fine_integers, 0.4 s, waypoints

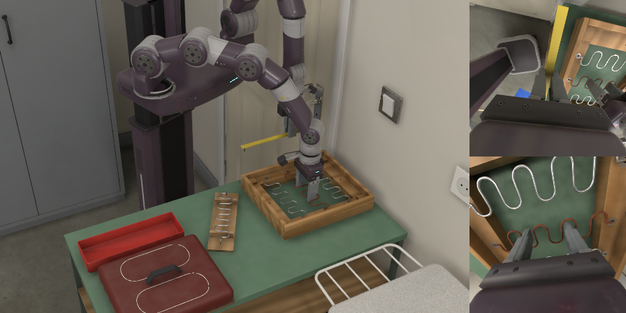R 508 32 32, -1 0 -100, -93 37 1, 62. L 342 147 123, 1 0 -100, 94 -33 0, 13. Base. Camera 1394 -1227 1257, -56 59 -58, 72 69 1
50792,3236,3173,17555,-25927,-58,6249,34180,14673,12306,-25613,-18182,-105,1301,0,0,0

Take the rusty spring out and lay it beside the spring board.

50776,3253,3127,17566,-25944,64,2249,34181,14666,12318,-25604,-18176,-112,0,-4,-1,1
